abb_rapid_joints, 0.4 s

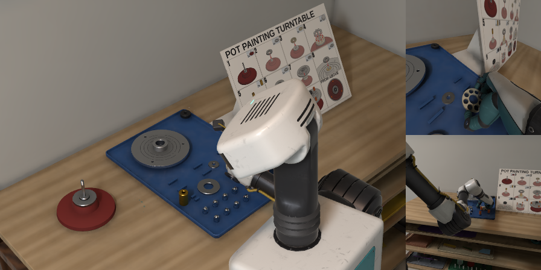R joints 13 36 95 2 -73 89, 509 -514 750, 36 9 -93, 24 -97 0, 38, tips 15 10 114, 15 83 115, 6 44 75, -10 40 67, -21 39 60. Torso joints 245. Base. Camera -288 613 1930, 49 -61 -62, -78 -63 0
MoveAbsJ [12.6,36.1,94.6,2.4,-73.2,88.5], vmax, fine, tool0;
g_MoveTo 38.0;
Set_thumb [15.4,10.3,113.9];
Set_index [15.0,82.9,115.2];
Set_middle [6.3,43.7,74.7];
Set_ring [-9.9,40.2,66.5];
Set_little [-21.0,38.6,60.1];
Set_torso [245.1];
Set_base [0.0,0.0,0.0];

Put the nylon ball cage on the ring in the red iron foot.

MoveAbsJ [12.6,35.8,94.3,2.1,-73.0,88.5], vmax, fine, tool0;
g_MoveTo 31.1;
Set_thumb [15.5,14.5,108.3];
Set_index [15.6,79.5,109.5];
Set_middle [6.3,43.7,74.8];
Set_ring [-10.8,40.2,66.1];
Set_little [-21.5,38.6,60.0];
Set_base [0.0,0.1,0.0];
